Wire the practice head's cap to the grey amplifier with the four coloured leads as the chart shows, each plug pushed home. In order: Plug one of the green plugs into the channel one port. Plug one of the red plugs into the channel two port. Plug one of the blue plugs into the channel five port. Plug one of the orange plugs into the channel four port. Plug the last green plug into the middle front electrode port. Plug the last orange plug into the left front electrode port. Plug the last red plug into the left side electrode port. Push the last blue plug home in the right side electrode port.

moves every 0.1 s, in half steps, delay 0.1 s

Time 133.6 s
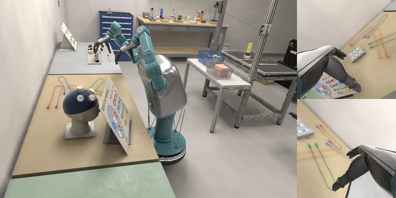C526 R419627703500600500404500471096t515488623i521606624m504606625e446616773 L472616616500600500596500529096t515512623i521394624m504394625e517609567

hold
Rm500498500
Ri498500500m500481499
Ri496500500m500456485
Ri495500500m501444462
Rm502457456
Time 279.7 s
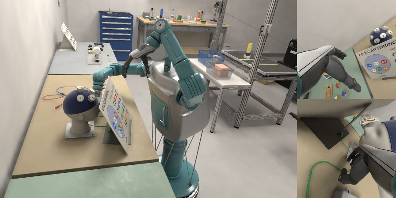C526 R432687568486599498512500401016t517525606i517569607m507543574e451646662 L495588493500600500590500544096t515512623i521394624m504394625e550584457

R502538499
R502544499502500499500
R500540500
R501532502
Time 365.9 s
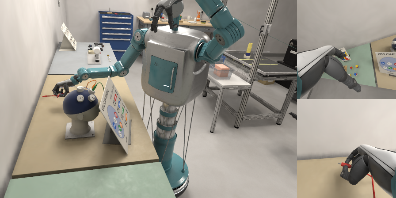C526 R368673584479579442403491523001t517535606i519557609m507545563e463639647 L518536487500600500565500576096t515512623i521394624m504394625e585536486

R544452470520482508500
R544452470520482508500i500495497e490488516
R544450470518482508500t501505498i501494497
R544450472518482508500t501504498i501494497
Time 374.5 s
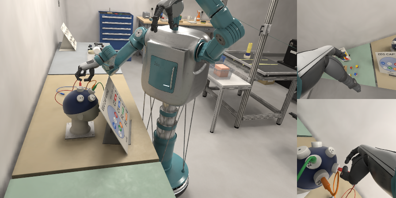C526 R418625547469595492416469455004t517532606i520559608m507545563e446629622 L518536487500600500565500576096t515512623i521394624m504394625e585536486

Rm500499507
R500500502t500498500m500500506
R500500500
hold
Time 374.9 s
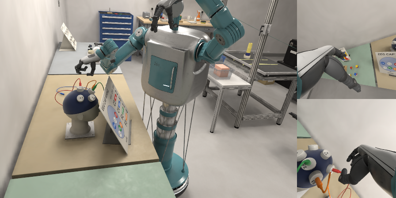C526 R419619550469595492416469455016t517525606i517569607m507543572e444627620 L518536487500600500565500576096t515512623i521394624m504394625e585536486

Rm500500501
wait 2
R496498506
R488500516
R472510532498496496500
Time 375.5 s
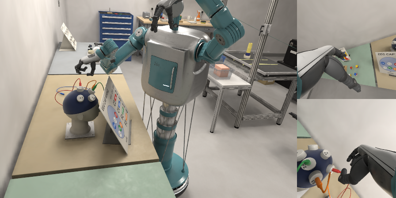C526 R419619551469595492416469455016t517524606i517569607m507543574e443627622 L518536487500600500565500576096t515512623i521394624m504394625e585536486

R458520548492494490500
R448526560488492488500
R444530562486492488500
R442534564484492486500
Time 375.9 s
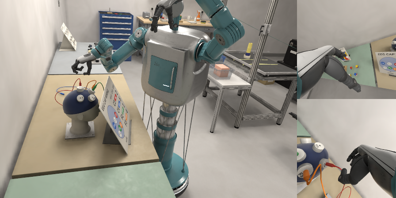C526 R410623561477596485416472453016t517524606i517569607m507543574e445628641 L518536488500600500565500576096t515512623i521394624m504394625e585536486

R440536564484490484500
R440536566484490484500
R444534564484490486500
R456528554486492488500
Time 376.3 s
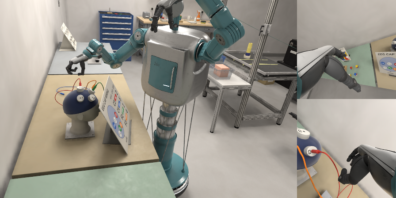C526 R399630573488596473417475450016t517524606i517569607m507543574e450627656 L518536487500600500565500576096t515512623i521394624m504394625e585536486

R468518540490496490500
R482510520
R494504506
hold
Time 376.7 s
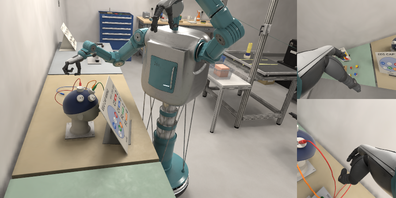C526 R392634582496594466417477449016t517524606i517569607m507543574e454626663 L518536488500600500565500576096t515512623i521394624m504394625e585536486

hold
hold
R500500500500498500500
B498498502
R500500500500500500500 B492490508
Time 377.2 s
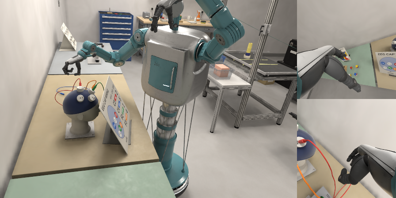C526 R392634582496594466418477448016t517524606i517569607m507543574e454626663 L518536487500600500565500576096t515512623i521394624m504394625e585536486

B483479515
B474468522
B468460528
B465456532
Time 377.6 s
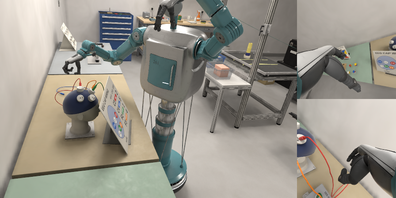C526 R391634588498594466421477443016t517524606i517569607m507543574e447626673 L523536502500600500560500580096t515512623i521394624m504394625e589536505

B465454533
B466456532
B469461528
B475468523
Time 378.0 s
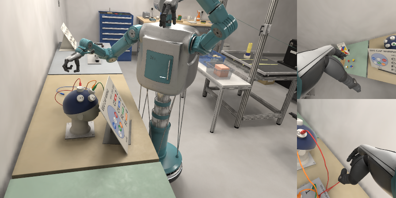C526 R387634597501594465427477435016t517524606i517569607m507543574e435626687 L527535525500600500552500585096t515512623i521394624m504394625e593536533

B482477517
B491488509
B495495504
B490493507
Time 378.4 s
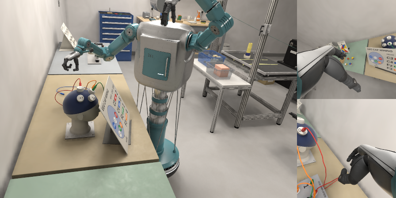C526 R386634599503594465429477433016t517524606i517569607m507543574e430626691 L528536532500600500549500587096t515512623i521394624m504394625e594536543

B480484515
B469474523
B461466528
B457462532
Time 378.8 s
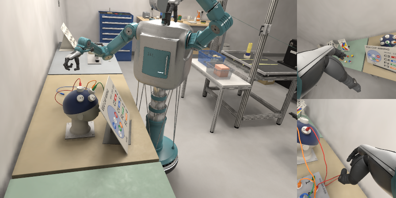C526 R387634604504594466433477429016t517524606i517569607m507543574e427626696 L532536544500600500544500590096t515512623i521394624m504394625e596536556

B456462533
B457463532
B462467529
B469473524
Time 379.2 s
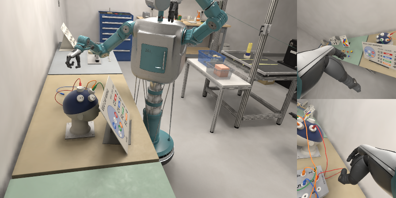C526 R386634614508594466441477423016t517524606i517569607m507543574e417626710 L537535570499600500535500594096t515512623i521394624m504394625e600536587

B478481517
B488490509
hold
hold
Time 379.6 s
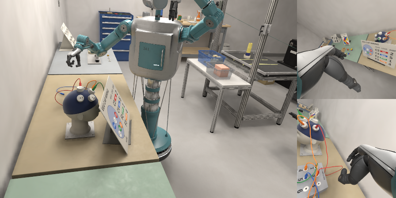C526 R385634619509594467444477420016t517524606i517569607m507543574e411626717 L538535581500600500531500595096t515512623i521394624m504394625e600536604

hold
hold
hold
hold
